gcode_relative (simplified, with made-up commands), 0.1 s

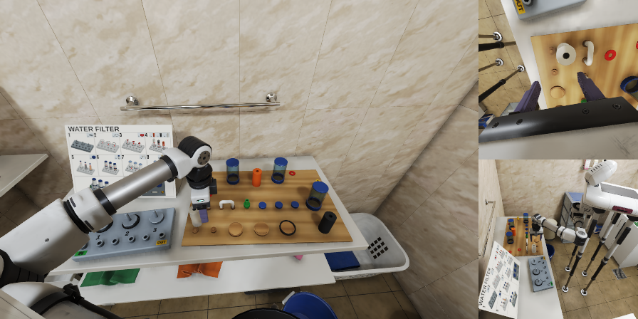R 550 257 940, -1 1 -100, 88 48 0, 72. Base. Head 20 39. Camera 250 29 1433, 73 27 -63, 34 -94 0

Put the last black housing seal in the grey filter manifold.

G91 G1 X9.5 Y-26.9 Z-5.7
